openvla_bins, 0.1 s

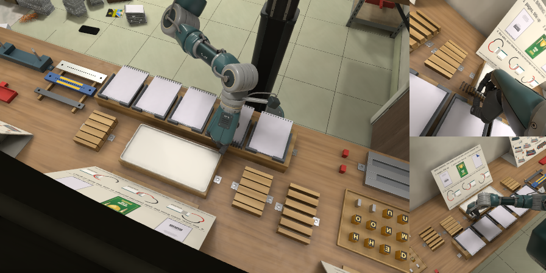R 68 16 822, 6 35 94, -41 86 -30, 7, tips 17 31 106, 18 62 108, 7 44 69, -10 41 61, -22 40 55. Base. Camera 817, 1 -49 -87

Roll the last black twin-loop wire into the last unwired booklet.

132 124 130 129 113 101 14 128 128 128 128 128 128 128 128 128 128 128 128 128 128 128 128 128 128
